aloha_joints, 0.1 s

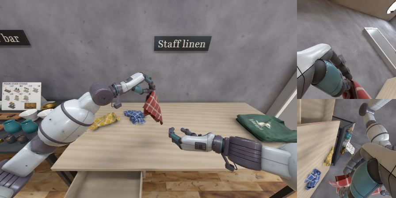R joints 81 80 -78 139 22 -10 -28, 582 -159 1072, 93 22 -31, -23 97 -1, 36, tips 22 30 153, 30 86 155, 6 86 155. L joints 71 40 -37 119 63 -32 7, 713 -14 1258, 47 -66 -58, -34 47 -81, 0, tips 22 -52 151, 31 -69 155, 5 -64 153. Torso joints 483. Base. Head 0 29. Camera 205 0 1474, 88 0 -48, 0 -100 0
[1.243, 0.697, -0.640, 2.080, 1.102, -0.562, 0.114, 0.00, 0.022, -0.052, 0.151, 0.031, -0.069, 0.155, 0.005, -0.064, 0.153, 1.421, 1.402, -1.361, 2.431, 0.392, -0.174, -0.491, 0.30, 0.022, 0.030, 0.153, 0.030, 0.086, 0.155, 0.006, 0.086, 0.155, 0.483, 0.000, 0.000, 0.000, -0.001, 0.500]

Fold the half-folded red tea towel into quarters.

[1.241, 0.697, -0.640, 2.080, 1.102, -0.560, 0.114, 0.00, 0.026, -0.085, 0.135, 0.028, -0.041, 0.142, 0.006, -0.055, 0.148, 1.214, 1.371, -1.196, 2.421, 0.095, -0.177, -0.296, 0.30, 0.022, 0.030, 0.153, 0.030, 0.086, 0.155, 0.006, 0.086, 0.155, 0.483, 0.000, 0.000, 0.000, -0.001, 0.500]
